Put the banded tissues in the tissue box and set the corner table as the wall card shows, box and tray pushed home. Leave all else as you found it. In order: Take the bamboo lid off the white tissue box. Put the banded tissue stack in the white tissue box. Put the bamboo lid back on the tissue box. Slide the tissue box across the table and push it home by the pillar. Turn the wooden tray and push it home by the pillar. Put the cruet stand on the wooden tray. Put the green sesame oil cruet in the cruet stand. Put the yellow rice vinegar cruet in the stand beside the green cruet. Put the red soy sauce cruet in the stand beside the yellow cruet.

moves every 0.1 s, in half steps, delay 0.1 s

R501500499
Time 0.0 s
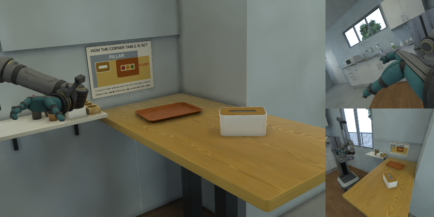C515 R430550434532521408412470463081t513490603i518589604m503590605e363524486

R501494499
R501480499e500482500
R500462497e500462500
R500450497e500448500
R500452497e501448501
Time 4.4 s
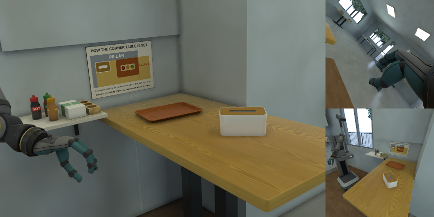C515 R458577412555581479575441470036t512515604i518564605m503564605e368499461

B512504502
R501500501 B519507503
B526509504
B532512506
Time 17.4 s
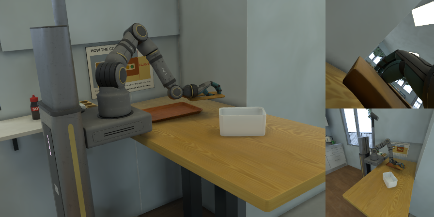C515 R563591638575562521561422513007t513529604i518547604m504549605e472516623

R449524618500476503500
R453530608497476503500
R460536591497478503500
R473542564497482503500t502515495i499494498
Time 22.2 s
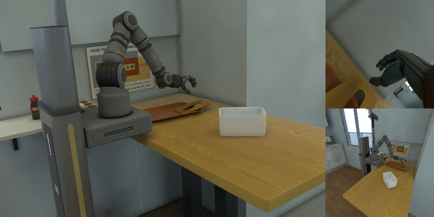C515 R534589667547579540550439561030t513518605i517561606m504560605e463501613

R408478519485442495500
R403480515485442495500
R399482513486442494500
R398484512486442494500
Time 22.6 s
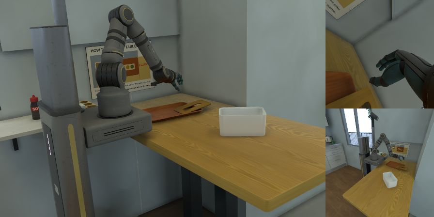C515 R518585671535582546524445580030t513518605i517561606m504560605e461495606

R397486507487442493500
R395486503487442493500
R394488499487440493500
R393488494487440493500
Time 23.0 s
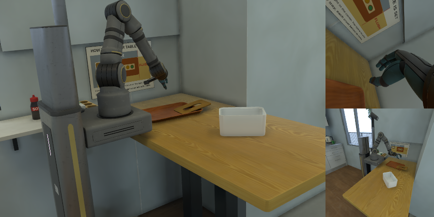C515 R500582672523584549493451587030t513518605i517561606m504560605e459491598

R391490490489440491500
R390490486490442490500
R390490483490442490500
R393490478490442490500
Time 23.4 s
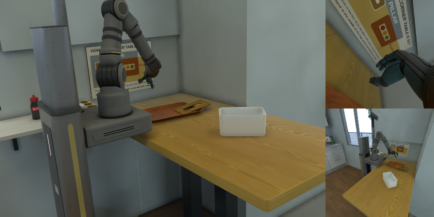C515 R480581671511587549461458582030t513518605i517561606m504560605e457488591

R393490475490440490500
R395490468490440490500
R395490465492440488500
R396490461492442488500
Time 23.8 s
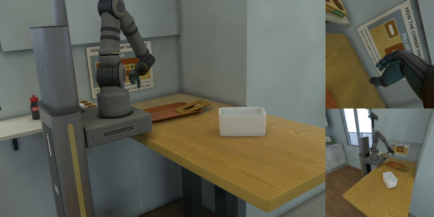C515 R461579666500589546432466565030t513518605i517561606m504560605e455486586

R398492456493442490500
R399492452493442490500
R399490449495442489500
R401488448493442487500
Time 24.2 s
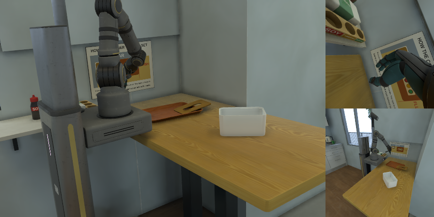C515 R443578659492591541412474539030t513518605i517561606m504560605e453485580

R402488444495442486500
R404488442496442487500
R404488440496442487500
R403488438496442487500
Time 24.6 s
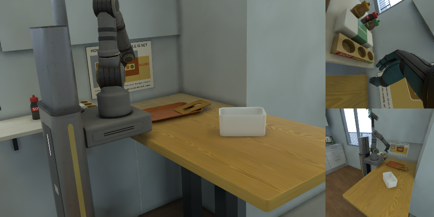C515 R426576649487593534402483508030t513518605i517561606m504560605e451485575

R404486437496442487500
R401486437498442486500
R400484438498444486500
R402484444499448487500
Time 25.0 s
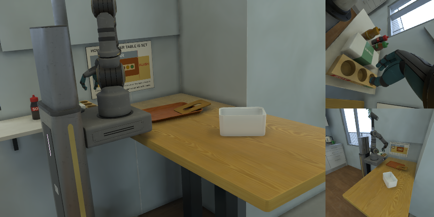C515 R409574638484595527404491474030t513518605i517561606m504560605e450485573

R409484451499454487500
R426486466500464492500
R443488477500474494500
R466492488500486497500
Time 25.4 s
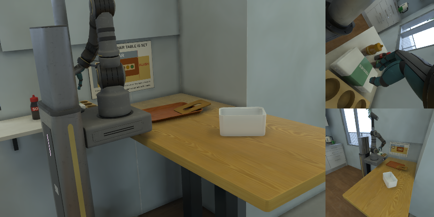C515 R393572629485596522415499448030t513518605i517561606m504560605e448485574

hold
hold
hold
hold
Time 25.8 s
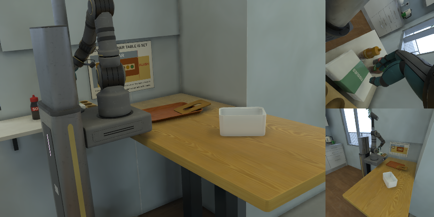C515 R388571628485597522418500443030t513518605i517561606m504560605e447485576

hold
R504500502
hold
hold
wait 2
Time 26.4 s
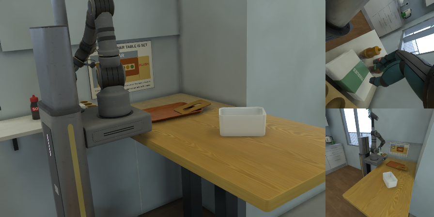C515 R388571628485597522418500443030t513518605i517561606m504560605e447485576

Rt500495501i501508500m500504500
Rt500479500i501525497m499517500
Rt499464493i500535492m500534494
Rt499461486i500538485m500540489
Rt500470484i500527486m500532486
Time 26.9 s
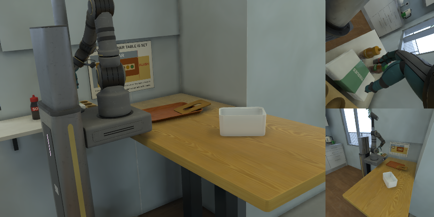C515 R388571628485597522418500443081t512491603i518590601m503585603e447485576

Rt500485489m500518490
Rt501494494m500508494
hold
R503500500t501502502i500497503m500498503
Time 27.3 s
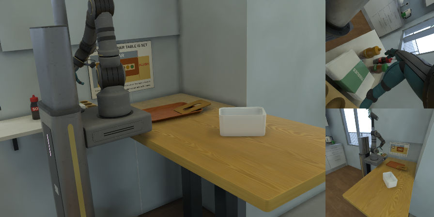C515 R388571628485597522418500443081t512470590i518610590m503610591e447485576

R504510499t500508506i500491507m500491507
R503524500t500510508i500490507m500491507
R504542502i499495502m500498500
R504552502t500496497i500498501m500499501
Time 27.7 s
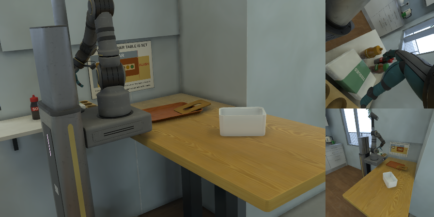C515 R389574628485597521418500443081t513477596i518602596m503602597e447485577

R504558502t500497498i500498502m500496503
R504556502t500499499i500499502m500496503
R504554502i500497502m500497502
R503550500t500503502m500499501e482510531
